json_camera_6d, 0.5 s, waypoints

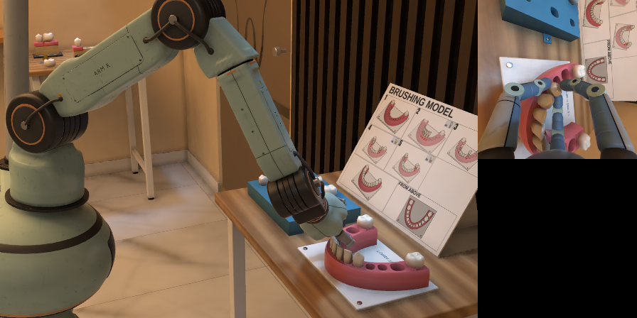R 206 146 1242, 44 36 82, 89 -30 -35, 20, tips 0 -20 146, 12 7 144, -17 11 146. Base. Camera 658, -2 -93 -36
{"arm": {"position": [0.206, 0.146, 1.242], "rotation": [-0.120, -0.886, 0.448, 0.889, -0.297, -0.349], "gripper": 0.020, "thumb": [0.000, -0.020, 0.146], "index": [0.012, 0.007, 0.144], "middle": [-0.017, 0.011, 0.146]}, "base": [0.000, 0.000, 0.000]}

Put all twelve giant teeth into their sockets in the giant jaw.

{"arm": {"position": [0.205, 0.116, 1.241], "rotation": [-0.120, -0.882, 0.455, 0.889, -0.300, -0.347], "gripper": 0.030, "thumb": [0.000, -0.024, 0.146], "index": [0.017, 0.010, 0.144], "middle": [-0.022, 0.013, 0.146]}, "base": [0.000, 0.000, 0.000]}
